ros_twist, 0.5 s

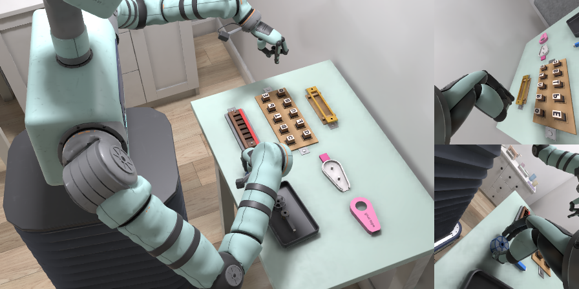R 355 -25 824, 0 0 -100, -17 99 0, 35, tips 13 15 105, 18 62 105, 3 62 105. L 484 255 934, 21 -15 -97, -79 56 -26, 0, tips 18 -37 67, 15 -39 104, 6 -36 63. Base. Camera 206 -812 1959, 5 62 -78, 98 -16 -6

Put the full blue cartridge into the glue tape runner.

right_twist: {linear: {x: 0.000, y: 0.000, z: -0.003}, angular: {x: 0.00, y: 0.00, z: 0.00}}
right_gripper: {position: 0.014}
right_thumb: {thumb_x: 0.002, thumb_y: 0.034, thumb_z: -0.008}
right_index: {index_x: -0.002, index_y: -0.020, index_z: -0.004}
right_middle: {middle_x: 0.002, middle_y: -0.010, middle_z: -0.002}
left_twist: {linear: {x: 0.000, y: 0.000, z: 0.000}, angular: {x: 0.00, y: 0.00, z: 0.00}}
left_gripper: {position: 0.000}
left_thumb: {thumb_x: 0.000, thumb_y: 0.000, thumb_z: 0.000}
left_index: {index_x: 0.000, index_y: 0.000, index_z: 0.000}
left_middle: {middle_x: 0.000, middle_y: 0.000, middle_z: 0.000}
cmd_vel: {linear: {x: 0.000, y: 0.000}, angular: {z: 0.000}}
